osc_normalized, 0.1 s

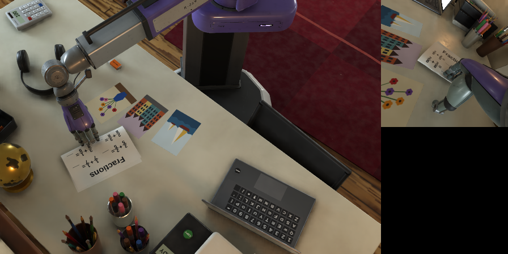R 430 -475 30, -16 2 -99, 88 45 -13, 70, tips 15 5 122, 21 90 123, 4 90 123, -12 90 119, -28 91 104. Camera 1167 -240 1264, -51 6 -86, 6 100 3

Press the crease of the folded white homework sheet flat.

[0.008, 0.007, -0.020, 0.000, 0.000, 0.000, -0.50, 0.000, 0.000, 0.000, 0.000, 0.000, 0.000, 0.000, 0.000, 0.000, 0.000, 0.000, 0.000, 0.000, 0.000, 0.000]
